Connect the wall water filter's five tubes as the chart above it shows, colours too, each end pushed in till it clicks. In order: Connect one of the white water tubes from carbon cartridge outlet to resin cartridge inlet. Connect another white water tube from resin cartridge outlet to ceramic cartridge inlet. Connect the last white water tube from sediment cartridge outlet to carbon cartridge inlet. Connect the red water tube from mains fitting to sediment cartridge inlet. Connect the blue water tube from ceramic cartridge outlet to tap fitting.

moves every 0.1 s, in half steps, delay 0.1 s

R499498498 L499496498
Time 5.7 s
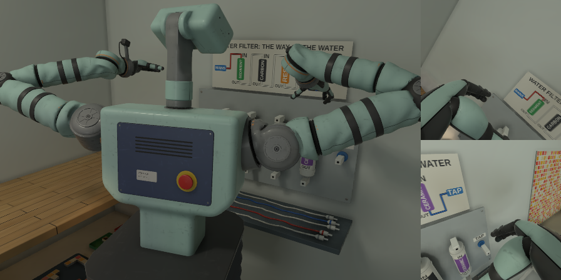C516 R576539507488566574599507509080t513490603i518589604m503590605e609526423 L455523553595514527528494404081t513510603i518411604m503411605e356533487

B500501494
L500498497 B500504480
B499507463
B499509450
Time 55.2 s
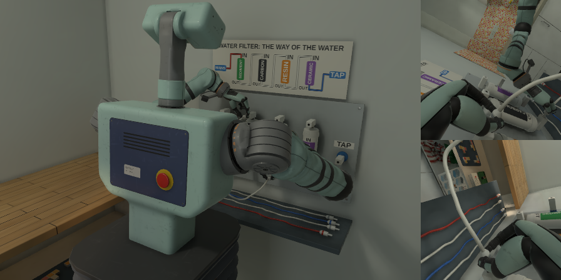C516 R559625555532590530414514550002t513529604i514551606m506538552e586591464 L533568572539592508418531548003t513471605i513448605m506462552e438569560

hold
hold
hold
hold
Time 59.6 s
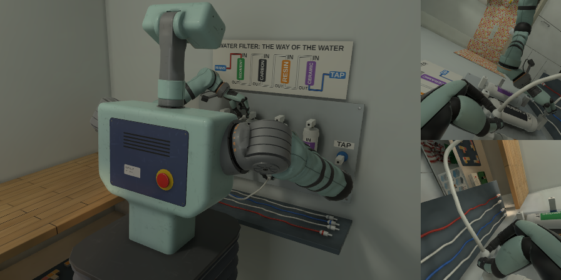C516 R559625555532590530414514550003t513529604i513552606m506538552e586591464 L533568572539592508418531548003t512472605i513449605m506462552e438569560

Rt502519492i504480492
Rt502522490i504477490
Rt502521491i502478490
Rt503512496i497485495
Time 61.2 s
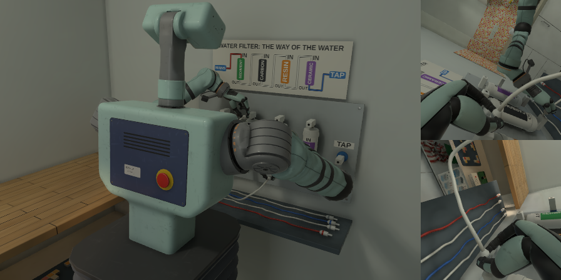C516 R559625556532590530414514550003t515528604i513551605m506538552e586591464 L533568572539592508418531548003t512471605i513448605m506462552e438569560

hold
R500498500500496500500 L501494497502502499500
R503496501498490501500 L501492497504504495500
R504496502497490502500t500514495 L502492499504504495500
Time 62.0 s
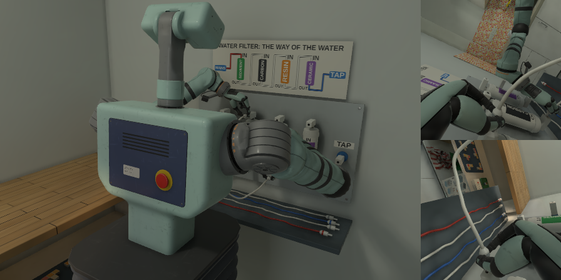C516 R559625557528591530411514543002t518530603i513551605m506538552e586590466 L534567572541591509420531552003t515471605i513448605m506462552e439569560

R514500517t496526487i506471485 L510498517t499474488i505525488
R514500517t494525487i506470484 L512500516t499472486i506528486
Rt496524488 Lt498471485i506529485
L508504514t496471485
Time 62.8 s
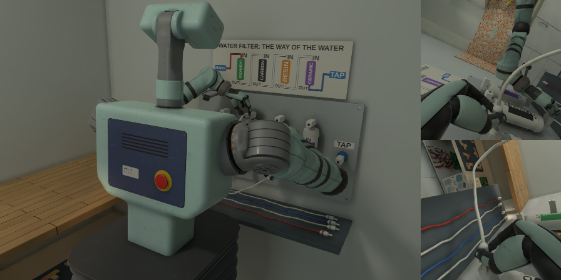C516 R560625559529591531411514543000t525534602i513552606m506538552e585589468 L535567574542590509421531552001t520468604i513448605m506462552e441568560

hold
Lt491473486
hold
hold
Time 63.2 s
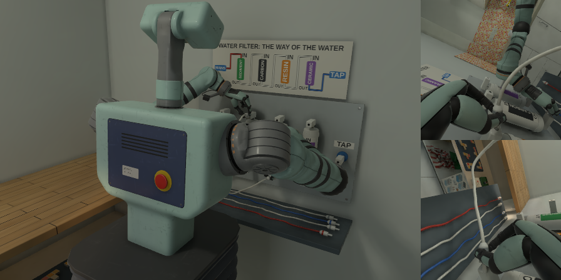C516 R560625559529591531411514543000t525534602i513552606m506538552e584589468 L535567574542590509421531552001t520468604i513448605m506462552e441568560

Rt488520490i506469483 Lt490473486
hold
Lt489473486
hold
hold
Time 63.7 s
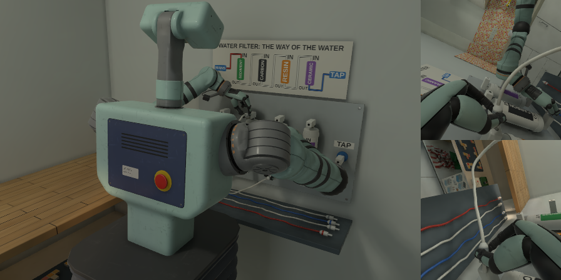C516 R560625559529591531411514543000t525534602i513552606m506538552e584589468 L535567574542590509421531552001t519468604i513448605m506462552e441568560

Lt488473486i506531483
hold
hold
Rt487520490 Lt487473486
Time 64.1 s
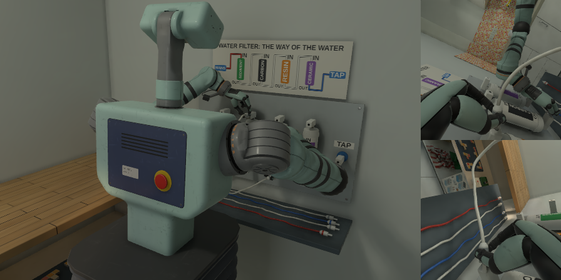C516 R560625559529591531411514543000t525534602i513552606m506538552e584589468 L535567574542590509420531552001t519469604i513448605m506462552e441568560

hold
hold
hold
Rt486520490
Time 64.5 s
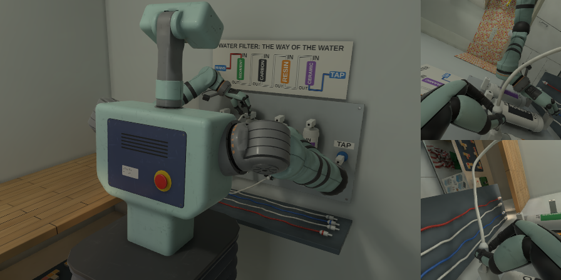C516 R560625559529591531411514543000t525534602i513552606m506538552e585589468 L535567573542590509420531552001t518469604i513448605m506462552e441568560

Lt499471485i506529485
hold
hold
R503498501t485520490i506468482
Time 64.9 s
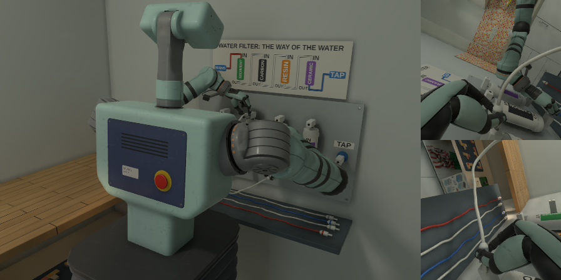C516 R560625559529591530411514543000t525534602i513552606m506538552e585589468 L535567574542590509420531552000t521468604i513448605m506462552e442568560

R498498497
R495498496
R494498494 Lt493473486
R493496495
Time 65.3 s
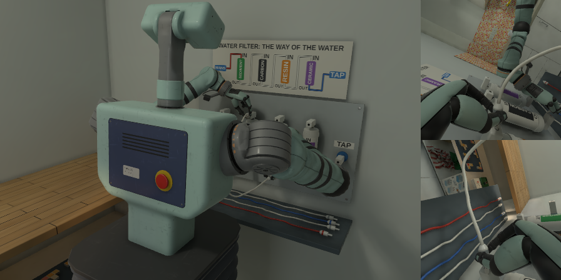C516 R559625557529591531411514543001t518531603i513551606m506538552e585590467 L536567574542590509421531552000t523467604i513448605m506462552e442568560

R495498499t492525488
Rt498527487i505470483
R498498501t507522492i503477489
Rt514513497i501488495
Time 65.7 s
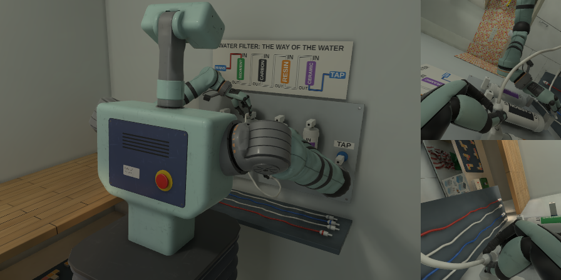C516 R559624556529591531411514543000t497532601i515543603m506538552e586590466 L536567574542590509421531552000t523467604i513448605m506462552e442568560

R500498500t518509500i500496499 Lt491474486
hold
hold
R499500503
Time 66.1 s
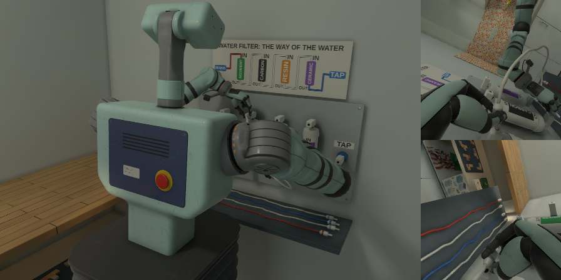C516 R559624556529591531411514543000t495533600i516539602m506538552e586590466 L535567574542590509421531552000t522467603i513448605m506462552e442568560

R500500504t518511499i500495498
R500500504 Lt490474487i506530484
hold
hold
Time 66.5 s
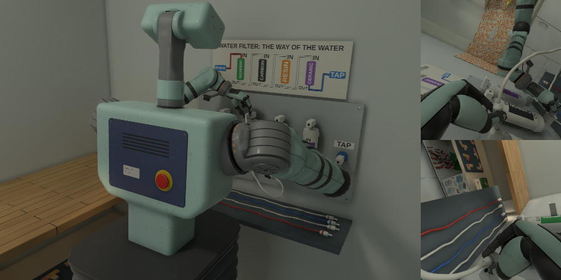C516 R559625557529591531411514543000t495531601i514541603m506538552e585590467 L535567574542590509421531552000t522467604i513448605m506462552e442568560

hold
hold
Lt489474486
hold
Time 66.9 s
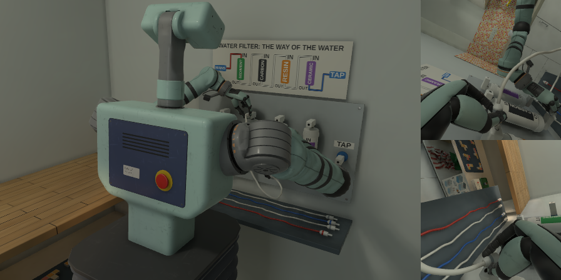C516 R559625557529591531411514543000t496530601i514542603m506538552e585590467 L535567574542590509421531552000t522467604i513448605m506462552e442568560

hold
hold
hold
hold
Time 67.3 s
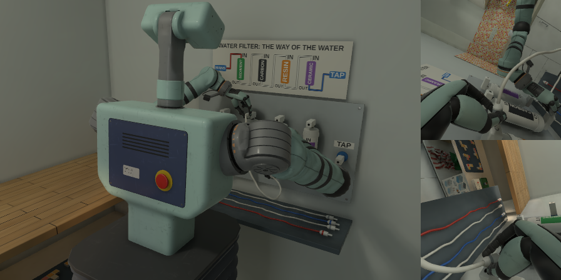C516 R559625557529591531411514543000t496529602i514542604m506538552e585590467 L535567574542590509421531552000t522467604i513448605m506462552e442568560

Lt488474486i506531483
hold
hold
hold
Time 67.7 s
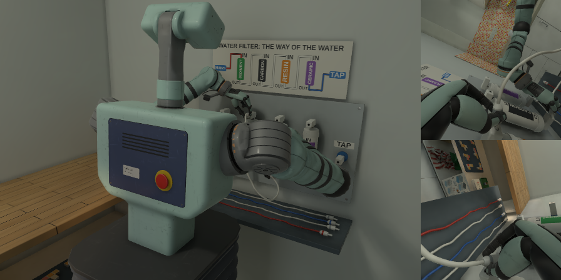C516 R559624557529591531411514543000t498529602i514544604m506538552e585590467 L535567574542590509421531552000t521467604i513448605m506462552e441568560

Rt513516497i502489496
hold
Lt487474486
hold
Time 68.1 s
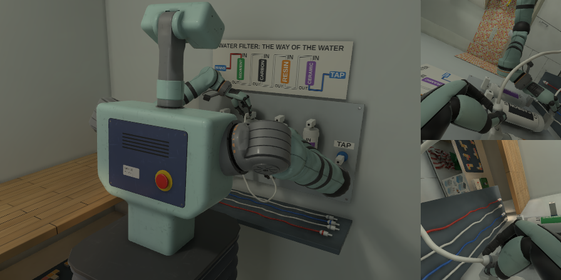C516 R559624557529591531411514543000t499528603i515545605m506538552e585590467 L535567574542590509420531552000t521467604i513448605m506462552e441568560

hold
Rt511515496i502487494
hold
hold
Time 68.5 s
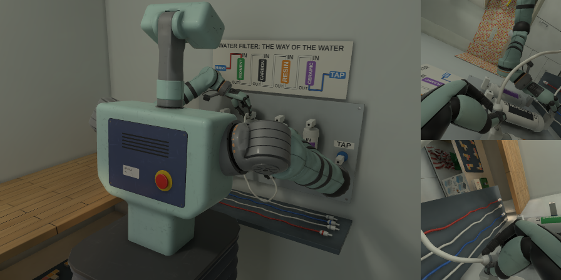C516 R559625557529591531411514543000t499530602i518543605m506538552e585590467 L535567574542590509420531552000t521467604i513448605m506462552e441568560

Rt509514497i498489495
Lt486474486
hold
hold
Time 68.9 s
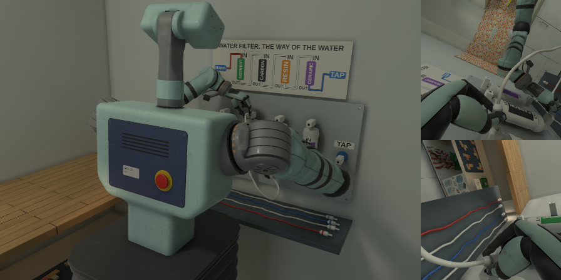C516 R559625557529591531411514543000t497529602i514543604m506538552e585590467 L535567574542590509420531552000t521467604i513448605m506462552e441568560

hold
L502504511
hold
R497500499497506499500 L501504509
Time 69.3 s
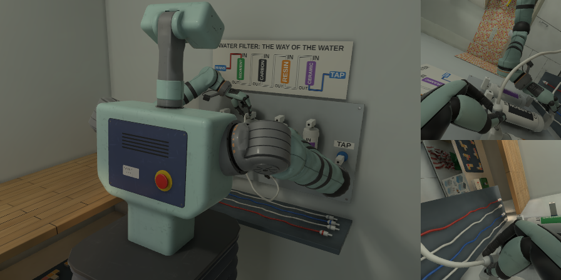C516 R559625557529591531411514543000t497529602i514543604m506538552e585590467 L535567574542590509420531552000t520468604i513448605m506462552e441568560

R495500496497512499500 L501502506
R493498492496520500500 L499500503t486474486i505532482
R492498491495526499500 L497500499
R492498491494528497500t512518496i503486493 L498500497
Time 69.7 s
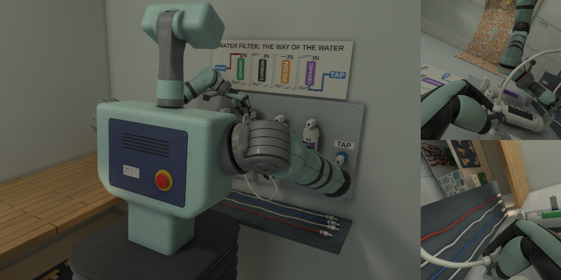C516 R557625555533591523418516555000t497529602i514543604m506538552e586589466 L535567573541591509420531552001t518469604i514448605m506462552e440569560

R492500491492528498500t512521494i503483491 L500498496502498499500
R492500491492530498500t512523492i504481489 L499496494503498498500
R493500492492530498500t514525491i504481489 L499496491505498497500
R496500493492528498500t521525490i503484490 L501494490t494471485i504530483
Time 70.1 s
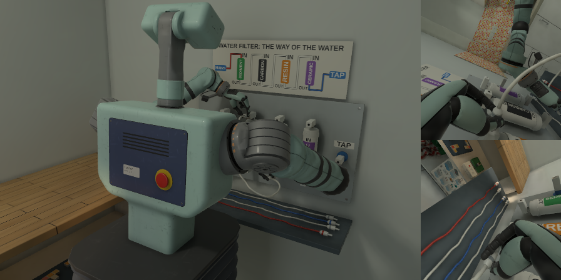C516 R556625553539592509432521571000t493540598i516531598m506538552e585588468 L533567573542590512419531551002t513471605i514449605m506462552e438569560

R496500493492528498500t521518494i502491494 L503494489503500498500
R497500495495530499500t510504499i499503503 L502496492505500497500t501470486i503527485
R499502498495530499500t507504499i499503503 L500500493503498498500t514475490i503521489
R497502499495524499500t504486508i496518511m500498510 L497498495503498498500t520492500i500501501
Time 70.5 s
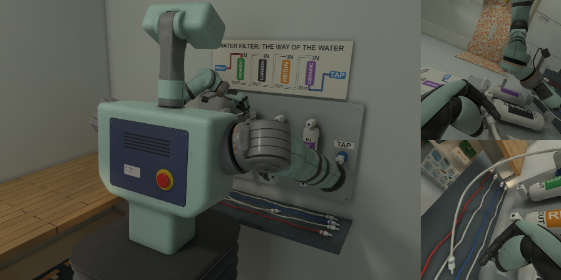C516 R556626552540591495450526583000t509549596i517525595m506539553e583587471 L534567572543589515419531551000t502452596i518474593m506461552e437570560

R495498499496512498500t504483508 Lt511502504i498487509
Rt503485507 Lt507501502i498491506
Rt504492504 Lt504513507i497485509m500502510
Lt504513506
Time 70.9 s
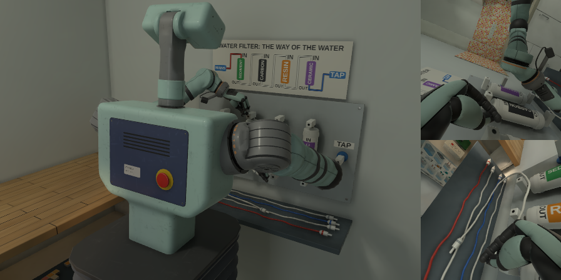C516 R555626552541591491455528585000t508543601i516532601m506537562e582587473 L534567572544588516419531551000t509454599i516468598m506462554e437571560

Rt505494503i499510504 Li498489507
Rt505495502i499506503m500500499 Lt505508504
Ri500505503m500500498 Lt505507504
Rm500500497 Lt506507503i499496502m500501500
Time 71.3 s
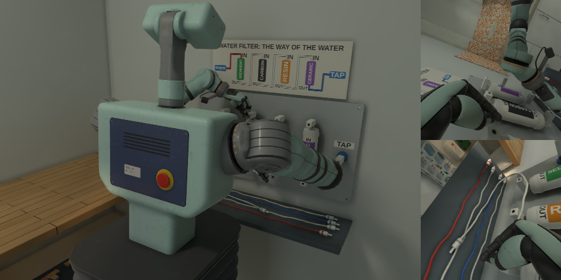C516 R555627552541591491455528585000t507542601i516533602m506537562e582587473 L534567572544589516419531551000t507456601i516465603m506463562e437571560

Rt504495502i500508503 Lt505506503i499494503
Rm500499500 Li500494502
Rm500500501
Rt504499501i501504502m499500500 Lt505505502i500494502
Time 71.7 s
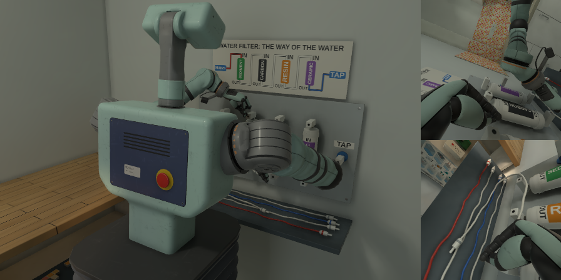C516 R555627552541591491455528585000t507542601i516534602m506537560e582587473 L534567572544589516419531551000t507459602i516464603m506464562e437571560

Rt503499501m500500498
Rm500500498 Lt504504501i500494502m500500501
Rm500500498
hold
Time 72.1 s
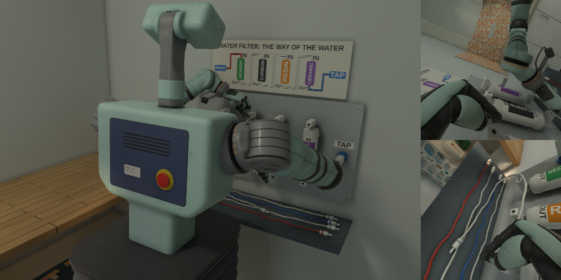C516 R555627552541591491455528585000t508542602i517535603m505537559e582587473 L534567572544589516419531551000t507460602i516464603m506464562e437571560

Rt502496502i500505502 Lt504503502i501495502
Rm500500501
Rt502496502i500505502m500500502 Lm500500499
Rt502496502i500505502m500500503 Lt503504501i500495502
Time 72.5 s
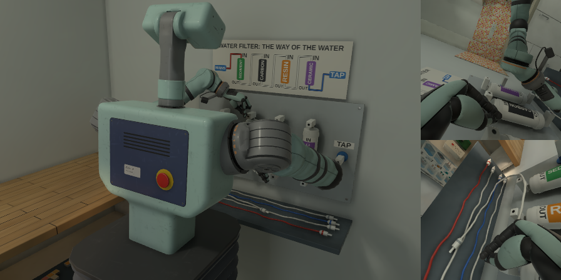C516 R555627552541591491455528585000t507541602i517537604m505537559e582587473 L534567572544589516419531551000t508460603i517463604m506464563e437571560

Rt502496501m500500503
Lt502504501
Rt502497501 Lt502503501i501496501
Rt502499501i501502501 Lt502502501i501497501
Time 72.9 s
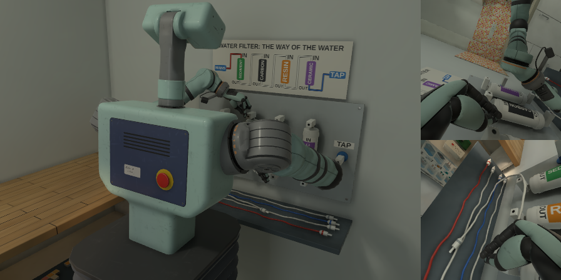C516 R555627552541591491455528585000t507539602i517539604m505537562e582587473 L534567572544589516419531551000t508460602i517462604m506464562e437571560

Ri501501500 Li501497501
Ri501502501 Lt502502501
Rt502501500i501499500
Rm500500498
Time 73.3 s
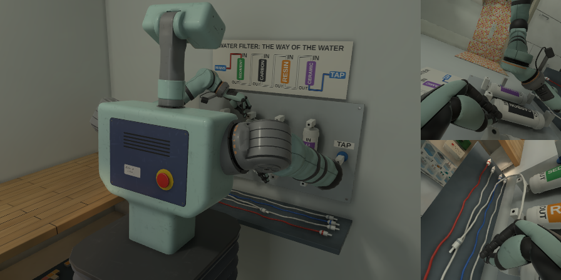C516 R555627552541591491455528585000t508540603i518539604m505537562e582587473 L534567572544589516419531551000t508460602i517463604m506464562e437571560

Ri500499500m500500497
Rt502497501i499503501m500500499
Rt502496501i499504501 Lt502502501
Rt502497501m500500502
hold
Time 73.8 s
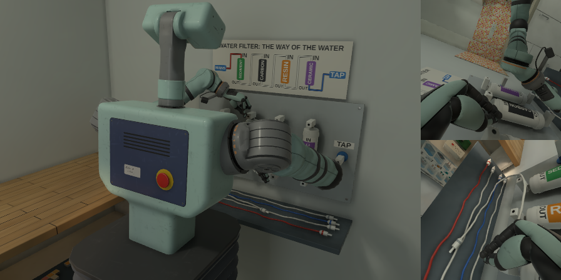C516 R555627552541591491455528585000t508538603i517539604m505537560e582587473 L534567572544589516419531551000t508460602i517463604m506464562e437571560

Rm500500502
Li501496502
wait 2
Lt502499500i501500500m500500499
Lm500500498
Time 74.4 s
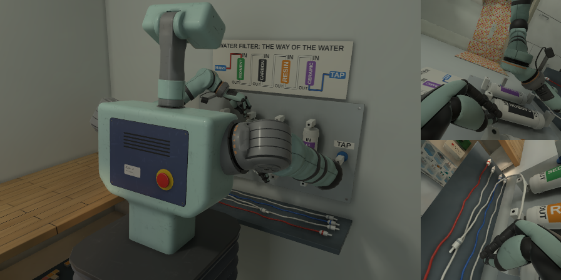C516 R555627552541591491455528585000t508538603i517538604m505537562e582587473 L534567572544589516419531551000t508460602i518461604m506464561e437571560

Li500501500m500500497
hold
Lm500500498
Lt501502500i499499500
Lt501502501i499498501m500500501
Rt502499500 Lt501503501i499497501m500500502
Lt502501501i500497501
Lm500500502
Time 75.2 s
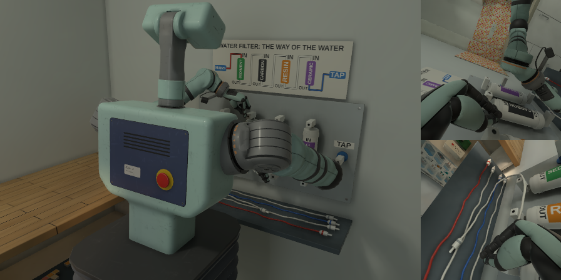C516 R555627552541591491455528585000t508538603i517538604m505537562e582587473 L534567572544589516419531551000t508461603i517460605m506464560e437571560

Ri501503501 Li500499500
Rt502500500 Lt502502501i500497501
hold
Rm500500499 Lm500500501
Ri500502501 Lt502501500
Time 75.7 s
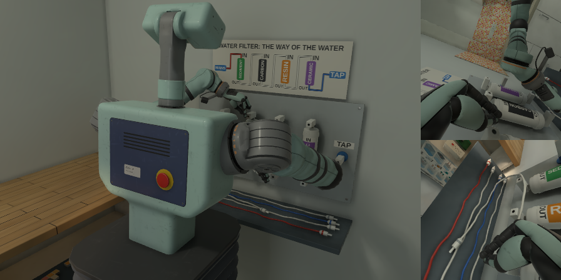C516 R555627552541591491455528585000t508539602i518538604m505537562e582587473 L534567572544589516419531551000t508462603i517460605m506464562e437571560

Lt502500500i500499500
hold
Rt502500500 Lm500500499
Rt502501500i501500500m500500499 Lt502501501
hold
Rt502501500m500500499 Lt502501500i501496501
Rt501502500i500499500m500500498 Lt502501500m500500501
Rm500500498
